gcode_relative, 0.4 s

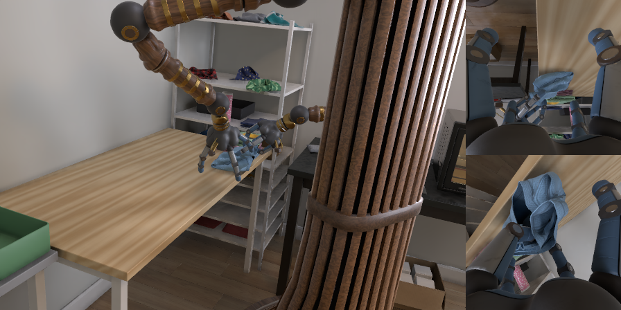R 584 -50 887, 61 45 -65, 52 39 76, 2, tips 0 -10 176, 115 0 177, 0 12 176, -115 0 177. L 441 154 900, 30 -40 -87, 21 91 -35, 195, tips 0 110 179, 110 0 179, 0 -110 179, -110 0 179. Base. Camera -821 1009 1427, 78 -54 -32, -55 -83 9

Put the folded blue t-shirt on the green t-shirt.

T1 G91 G1 X8.2 Y5.8 Z16.0 A-2.0 B3.1 C-0.1 S0.0
